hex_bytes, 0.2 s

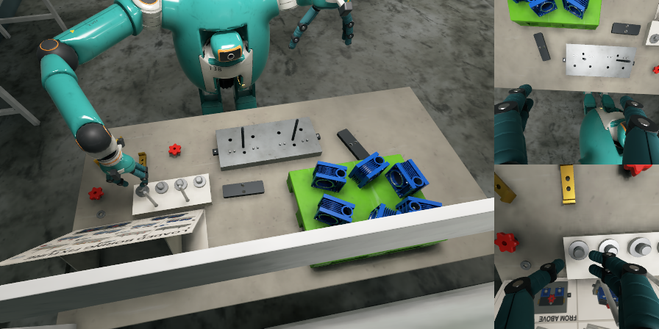R -371 722 356, 0 100 -1, 99 0 17, 36, tips 0 -27 145, 12 26 146, -12 26 146. L 188 417 619, 0 100 0, -99 0 -17, 126, tips 0 75 145, 12 -74 147, -12 -74 147. Base. Camera 822, -1 87 50, 100 1 0

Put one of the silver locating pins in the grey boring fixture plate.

7F480F8F1800800800B5A800800800800800800800800800800800800800800800000800800800800800800800800800801805801
